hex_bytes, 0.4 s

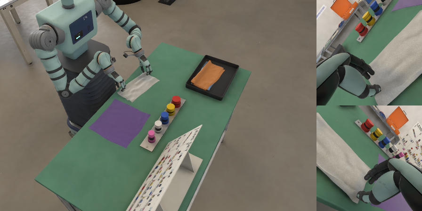R -227 1058 1049, 5 100 -4, 76 -6 -65, 27, tips 13 19 104, 18 59 105, 3 59 105. L -82 1063 1190, 3 100 -3, -76 4 65, 24, tips 13 -22 104, 18 -58 106, 3 -58 105. Base. Camera 1103, 0 76 65, 100 0 0

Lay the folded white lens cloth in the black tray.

7E57E77EC7C78097E5A658008008008008008008008008007CB90C7A58557FC7E0A807FF8198008007F47FF8007F4800800800800
